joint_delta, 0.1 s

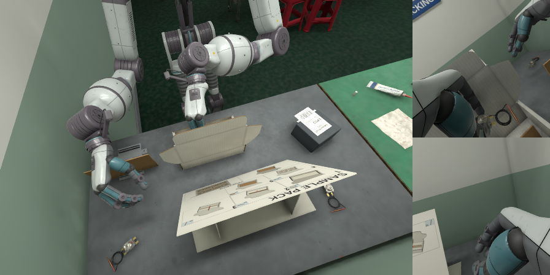R joints 12 13 15 107 39 -52 29, 697 -326 965, 49 60 -63, 85 -50 18, 16, tips 21 39 153, 30 76 154, 6 76 154. L joints 31 18 -61 119 -19 -79 53, 551 -107 937, 39 -2 -92, -90 19 -38, 7, tips 22 -39 153, 23 -78 154, 9 -56 79. Torso joints 566. Base. Camera 888 -137 1489, -50 8 -86, 28 96 -8

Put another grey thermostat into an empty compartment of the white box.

R499500500500500500500501m500500500 L510491490485495509490493t501490497i501510497m500500500 B500500500
